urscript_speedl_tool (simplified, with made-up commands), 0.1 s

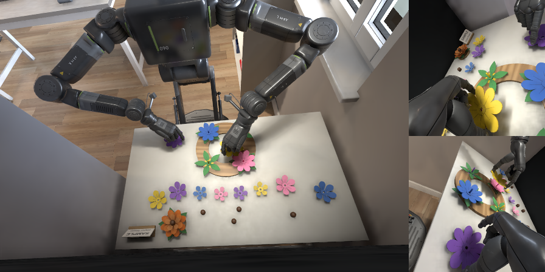R -250 824 471, 0 100 0, 94 0 -33, 62, tips 15 -5 125, 15 99 125, 7 43 74, -10 40 66, -21 39 59. L 21 780 380, 1 100 1, 68 -1 73, 53, tips 15 0 124, 15 -92 125, 6 -44 69, -10 -41 61, -22 -40 55. Base. Camera 868, -10 87 49, 99 12 0

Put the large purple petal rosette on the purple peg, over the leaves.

right: speedl(in_tool([0.000, 0.000, 0.000, 0.00, 0.00, 0.00]), a=5)
right: rq_move(92)
right: set_thumb([0.000, 0.000, 0.000])
right: set_index([0.000, 0.000, 0.000])
right: set_middle([0.000, 0.000, 0.000])
right: set_ring([0.000, 0.000, 0.000])
right: set_little([0.000, 0.000, 0.000])
left: speedl(in_tool([0.090, -0.232, 0.009, 0.05, -0.04, 0.25]), a=5)
left: rq_move(153)
left: set_thumb([0.000, 0.000, 0.000])
left: set_index([0.000, 0.000, 0.000])
left: set_middle([0.000, 0.000, 0.000])
left: set_ring([0.000, 0.000, 0.000])
left: set_little([0.000, 0.000, 0.000])
set_base([0.000, 0.000, 0.00])
